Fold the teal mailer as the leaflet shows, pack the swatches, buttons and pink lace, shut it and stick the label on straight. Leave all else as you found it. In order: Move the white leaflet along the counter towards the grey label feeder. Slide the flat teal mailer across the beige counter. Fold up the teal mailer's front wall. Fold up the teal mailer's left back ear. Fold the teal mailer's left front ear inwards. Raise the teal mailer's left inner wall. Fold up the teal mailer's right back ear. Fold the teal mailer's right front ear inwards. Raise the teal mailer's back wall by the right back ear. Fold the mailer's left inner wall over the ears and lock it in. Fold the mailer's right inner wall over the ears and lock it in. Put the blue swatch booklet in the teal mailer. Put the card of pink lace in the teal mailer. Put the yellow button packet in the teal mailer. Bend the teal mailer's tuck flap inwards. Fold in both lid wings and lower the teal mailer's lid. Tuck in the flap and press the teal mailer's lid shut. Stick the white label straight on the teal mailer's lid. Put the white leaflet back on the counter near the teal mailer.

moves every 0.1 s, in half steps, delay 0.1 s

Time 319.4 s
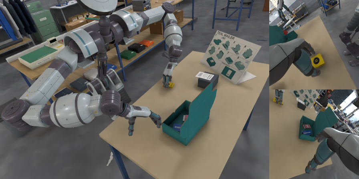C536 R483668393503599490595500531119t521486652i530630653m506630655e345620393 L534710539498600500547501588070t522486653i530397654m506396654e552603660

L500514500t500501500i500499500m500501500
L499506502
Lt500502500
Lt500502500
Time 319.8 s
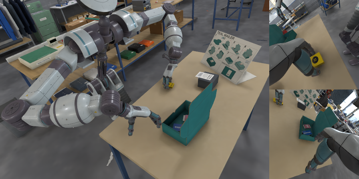C536 R483668393503599490595500531119t521486652i530630653m506630655e345620393 L533711539499600500547500588070t521486653i530397654m506396654e553604659

Lt500499500i500502500m500502500
Lt500495500i500506500m500505500
Lt500492500i500509500m500508500
Lt500489500i500510500m500510500
Lt500488500i500511500m500511500
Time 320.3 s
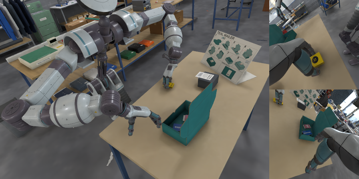C536 R483668393503599490595500531119t521486652i530630653m506630655e345620393 L533711539499600500547500588064t521486653i530402654m506401654e553604659

Li500511500m500511500
Lt500499500i500501500m500505500
Lt500495499i500501499m500499499
Lt501489499i500504499m500500499
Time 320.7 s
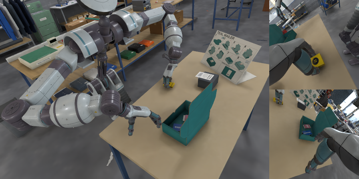C536 R483668393503599490595500531119t521486652i530630653m506630655e345620393 L533711539499600501547500588052t521483654i530411655m506411655e553604659

Lt501484498i500508499m500502499
Li500507499
Lt501483498i500509498m500505499
hold
Lm500505499
hold
L498500499
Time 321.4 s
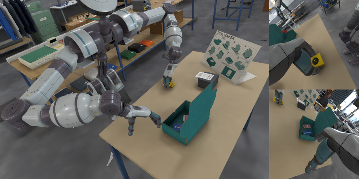C536 R483668393503599490595500531119t521486652i530630653m506630655e345620393 L534711539499600501547500588050t521481653i530412654m506411654e553604659

L500478500
L501448498
L500418500
L501402498
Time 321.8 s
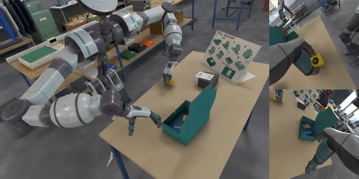C536 R483668393503599490595500531119t521486652i530630653m506630655e345620393 L534703539498600500547501588050t521481653i530411654m506411654e551602661

L502400487500498500500
L503408468
L505436437501498498500
L508466410499496497500
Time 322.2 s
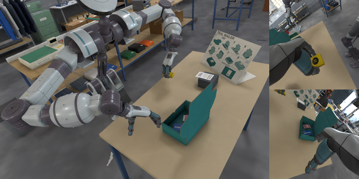C536 R483668394503599490595500531119t521486652i530630653m506630655e345620393 L534682532500600500546501589050t521481653i530411654m506411654e550598662

L508486396499496497500e574534417
L507496395499496497500e574528403
L507498391497496496500
L506500393497496496500
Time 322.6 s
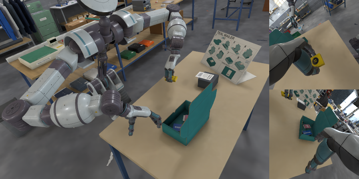C536 R483668393503599490595500531119t521486652i530630653m506630655e345620393 L536680509501600499543500590050t521481653i530411654m506411654e566606641

L507500395497494496500
L505500395497494496500
L507500395497496496500
L507500395497496496500e534516394
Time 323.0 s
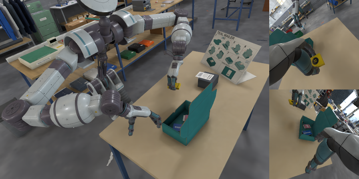C536 R483668393503599490595500531119t521486652i530630653m506630655e345620393 L537680489503600499540500592050t521481653i530411654m506411654e575610624

L506500397497496496500
L506500397497496496500
L507502395497494496500
L507500395496494495500
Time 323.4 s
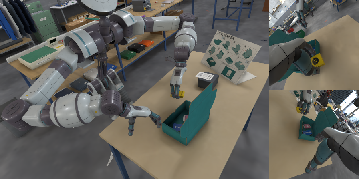C536 R483668393503599490595501531119t521486652i530630653m506630655e345620393 L539680466505600498537500593050t521481653i530411654m506411654e581614601

L507500395497496496500e508510401
L507504398497496496500e504506401
L512514403497496496500e497512409
L518524413497496496500e493518422
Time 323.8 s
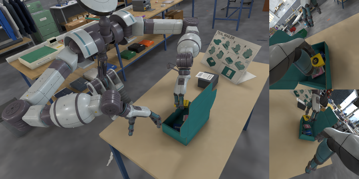C536 R483668393503599490595500531119t521486652i530630653m506630655e345620393 L540680443507600497534500594050t521481653i530411654m506411654e583616578

L523534438e493520449
L524538467
L514526489
L504508500
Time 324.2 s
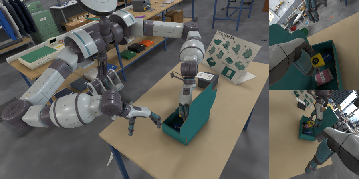C536 R483668393503599490595500531119t521486652i530630653m506630655e345620393 L545687431508600497532500595050t521481653i530411654m506411654e581620565

hold
L500500500
hold
hold
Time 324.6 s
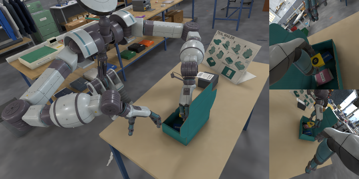C536 R483668393503599490595500531119t521486652i530630653m506630655e345620393 L545687431508600496532501595050t521481653i530411654m506411654e581620566

L503524499
L503546499
L500556500
L499552497
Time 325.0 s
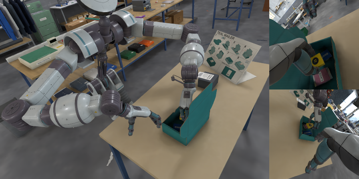C536 R483668393503599490595500531119t521486652i530630653m506630655e345620393 L545694431508600497532501595050t521481653i530411654m506411654e581623565

L500546500e495516497
L499536502
L498528499
L498526499
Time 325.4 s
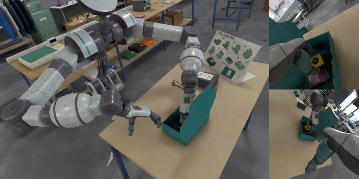C536 R483668393503599490595500531119t521486652i530630653m506630655e345620393 L545704431508600497532501595050t521481653i530411654m506411654e579628564

L500514500
hold
L500500500
hold
Lt501488499i499507499m500504499
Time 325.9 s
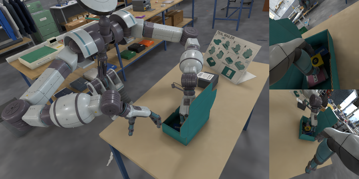C536 R483668393503599490595500531119t521486652i530630653m506630655e345620393 L545706431508600496532501595050t521481653i530411654m506411654e579629564

Lt500496500i500502500m500501500
Lt500501500i500499500m500499500
hold
Li500499500m500499500
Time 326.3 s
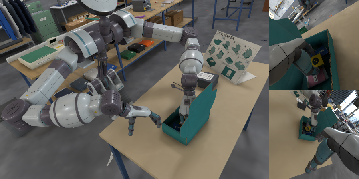C536 R483668393503599490595500531119t521486652i530630653m506630655e345620393 L545706431508600496532501595053t521483653i530410655m506409655e579630564

Lt500501500m500499500
Lt500503500i500497500m500497500
Lt500504500i500496500m500497500
Lt500502500m500497500
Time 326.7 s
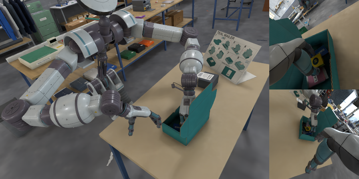C536 R483668393503599490595500531119t521486652i530630653m506630655e345620393 L545706431508600496532501595058t521485653i530407655m506406655e579629564

Lt500499500i500496500m500496500
Lt500496500
hold
Lt500497500
hold
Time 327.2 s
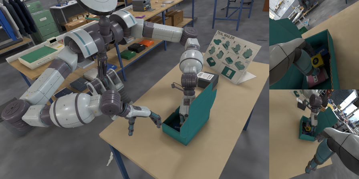C536 R483668393503599490595500531119t521486652i530630653m506630655e345620393 L545706431508600496532501595060t521483653i530403655m506403655e579629564

hold
L500472500
L499440502t500501500i500498500m500498500
L498414508t500502500i500497500e513456509
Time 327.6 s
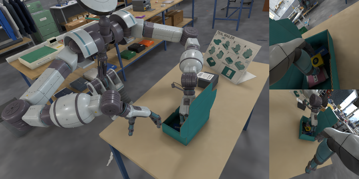C536 R483668393503599490595500531119t521486652i530630653m506630655e345620393 L545704431508600496532501595059t521482653i530403655m506403655e579629565

L496406521t500501500i500498500e515448519
L501410541t500504500i500496500m500496500e515452541
L508426563t500506500i500494500m500494500e511460562
L532452577e507470582
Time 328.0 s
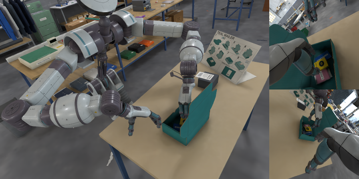C536 R483668393503599490595500531119t521486652i530630653m506630655e345620393 L545684436509600496532501595064t521484653i530400655m506400655e582619570

L555470582e503474591
L564482585e498480596
L567484584e494482596
L565482583e489480591
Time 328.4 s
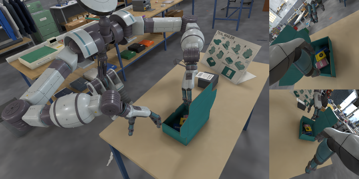C536 R483668393503599490595500531119t521486652i530630653m506630655e345620393 L556676456509600496532501595074t521489653i530395655m506395655e582612595

L565482583e486480589
L565482583e482482583
L564484585e479484581
L567482584e476484578
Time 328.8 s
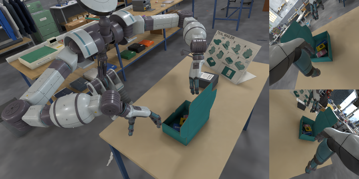C536 R483668393503599490595500531119t521486652i530630653m506630655e345620393 L570672474509600496533501595074t521489653i530395655m506395655e578608614

L564484580e476486569
L550488564e480488557
L535492545
L519494521
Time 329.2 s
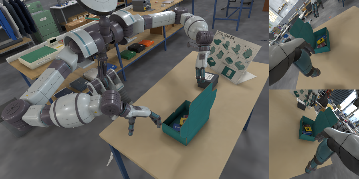C536 R483668394503599490595500531119t521486652i530630653m506630655e345620393 L583668490508600496532501595074t521489653i530395655m506395655e574606627

L506498505
hold
hold
R500498500 L500498500
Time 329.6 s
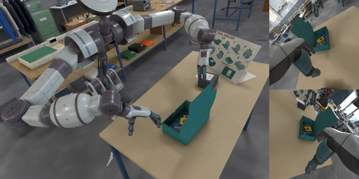C536 R483668393503599490595500531119t521486652i530630653m506630655e345620393 L584668492508600496532501595074t521489653i530395655m506395655e574605627

R500484500e500502504 L500486500498500499500e496510500
R503464499499500497500e502500510 L501464498e490516502
R503448499e503488513 L501446498499500497500e487508500
R500442500498500499500e504482513 L500442500499500497500e486500497
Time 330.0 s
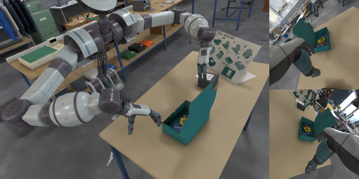C536 R483663393504599490595499531119t521486652i530630653m506630655e346620394 L585664491509599495532501595074t521489653i530395655m506395655e573607628

R500440500e506480514 L500440500e484496496
R500450500e506478514 L500450500e483494494
R500458500e505478516 L500460500e481492493
R499470502e506484519 L498472499e480498490
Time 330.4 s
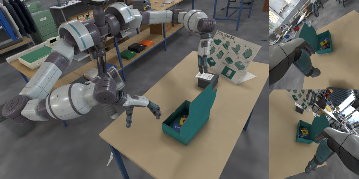C536 R484650393505599489595499531119t521486652i530630653m506630655e347615397 L585650491510599495532502595074t521489653i530395655m506395655e569606627

R499488502501500503500e507492522 L498488499502500501500e477506488
R497508501503500504500e506506519 L497510501503500504500e480522487
R500514500e504512509 L499516502e488524492
hold
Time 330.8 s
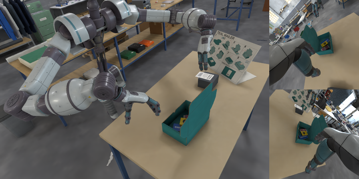C536 R483646393504599490595500531119t521486652i530630653m506630655e348613401 L584646491509599495532502595074t521489653i530395655m506395655e564607625

hold
hold
R501500498503508499500t500501501i500498501m500499500 L481506488497492501500t500499500i500501500m500501500
R507502495508518497500t500503501i500496502 L464520470496482500500t500497500i500502500m500502500
